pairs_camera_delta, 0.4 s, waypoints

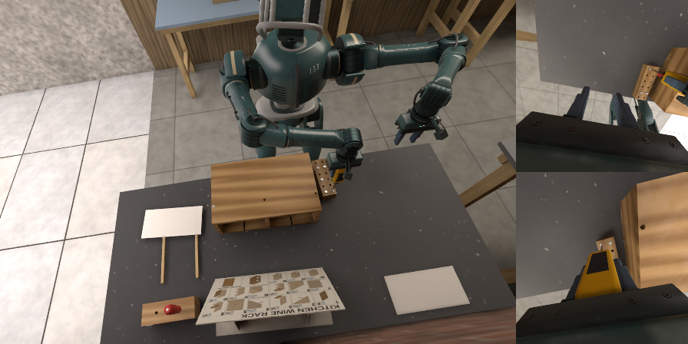R 305 4 999, 8 49 87, -99 15 1, 42. L 507 -111 915, 8 48 87, -99 14 1, 44. Base. Camera 1105, -8 -48 -87

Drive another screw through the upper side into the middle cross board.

R: position x=+0 y=+4 z=+2 rotation rx=+0.3 ry=+0.0 rz=+0.0 grip=-10 | L: position x=+0 y=+1 z=+0 | base forward=+0 left=+0 turn_left=+0.0
